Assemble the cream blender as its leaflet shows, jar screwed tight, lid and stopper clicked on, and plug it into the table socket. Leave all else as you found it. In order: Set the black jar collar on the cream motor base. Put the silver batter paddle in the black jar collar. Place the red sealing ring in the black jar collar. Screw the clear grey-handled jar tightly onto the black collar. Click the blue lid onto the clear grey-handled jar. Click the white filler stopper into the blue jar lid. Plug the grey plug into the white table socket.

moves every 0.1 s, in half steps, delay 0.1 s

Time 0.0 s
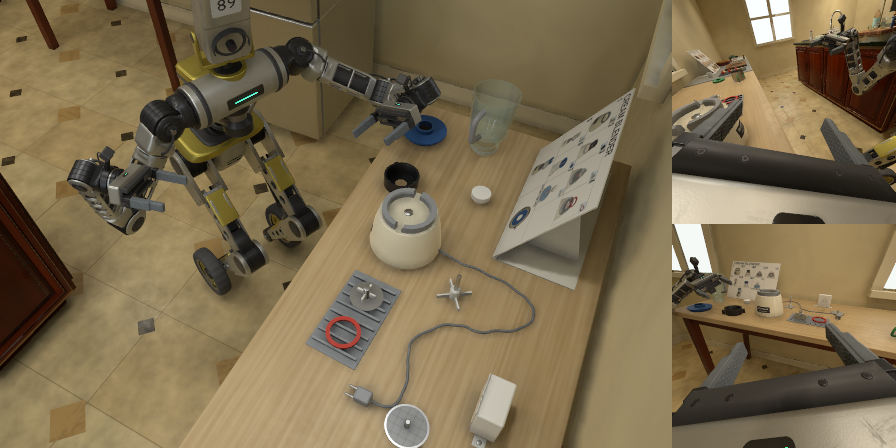C550 R406723461597507479481472406110e349786499 L518726508429513431439539569110e535762600

hold
L503494503
L509484508
L519466518
L531450529
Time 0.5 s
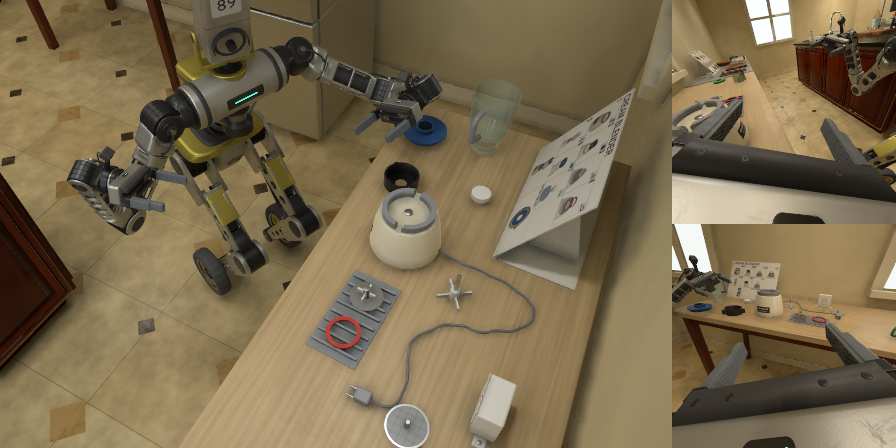C550 R406723461597507479481472406110e349786499 L520722510429512431439539569110e536760600

L541432535
L548420542
L551414545
L552412546
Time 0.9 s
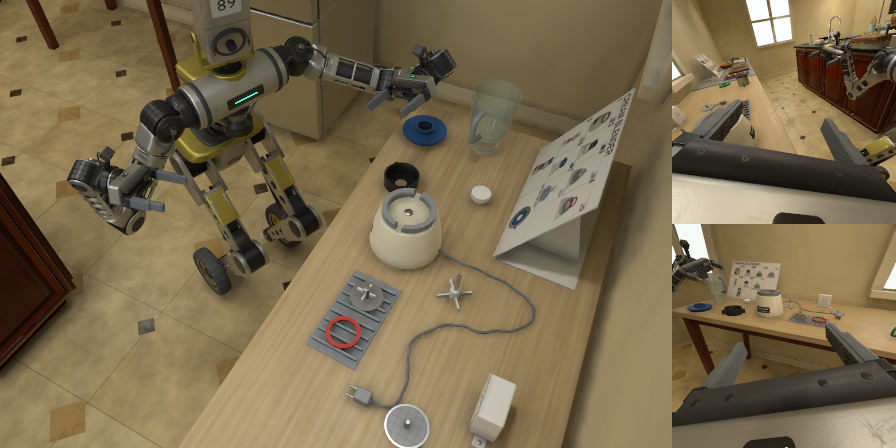C550 R406723461597507479481472406110e349786499 L530706519429512431439539569110e540750600

L548418542
L542428537
L531446529
L520464519
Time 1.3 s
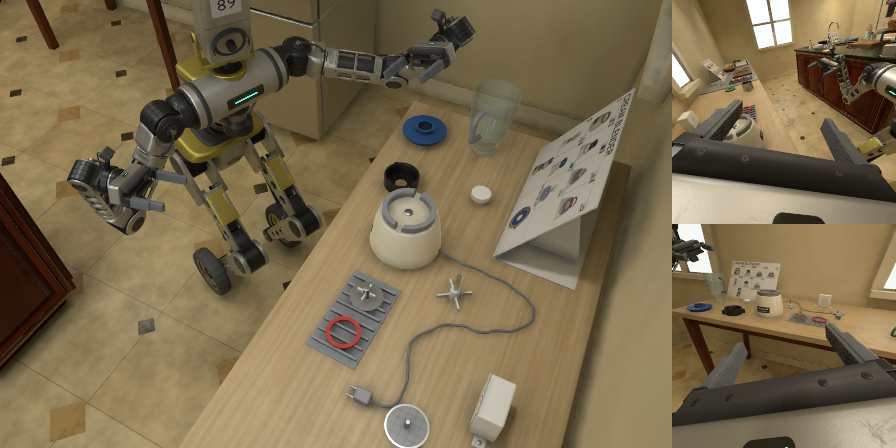C550 R406723461597507479481472406110e349786499 L539691527429512431439539569110e542738598

L513480509
hold
hold
R503500500
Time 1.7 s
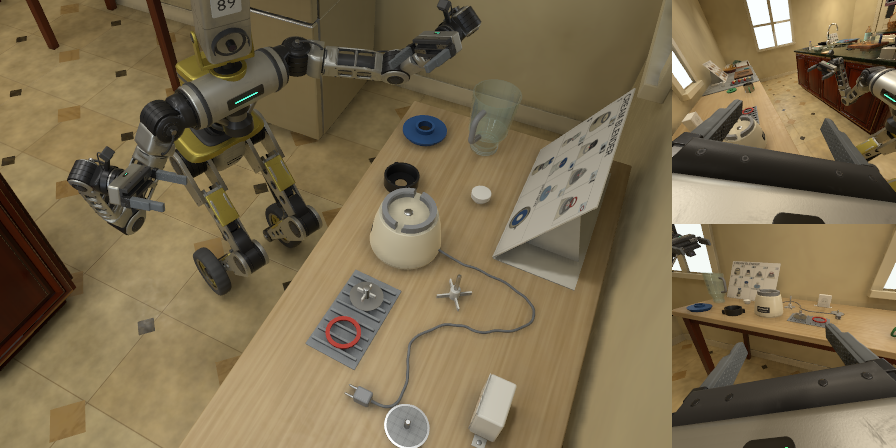C550 R406723461597507479481472406110e349786499 L541688528429512431439539569110e542735597

R511502500
R524502498501500501500
R545504493504498504500
R565508492504498507500
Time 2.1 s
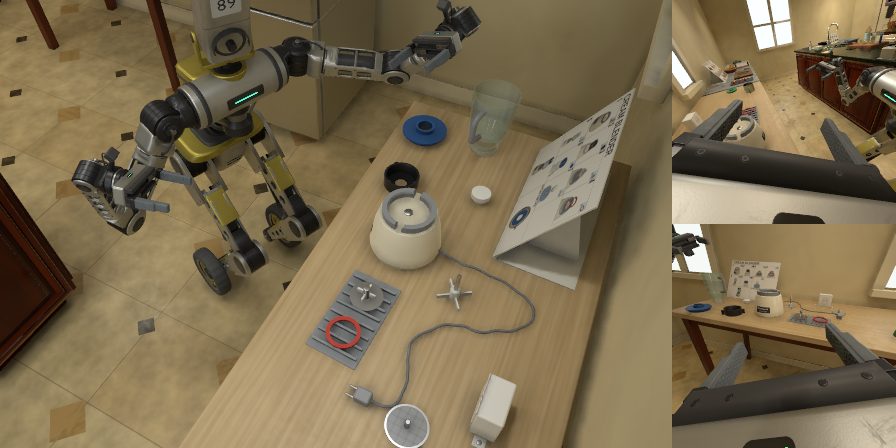C550 R412724461597509479482473405110e349785498 L541688528429512431439539569110e542735597

R585510492504498507500
R597510493507498507500
R605512494507496507500
R605514497506496508500
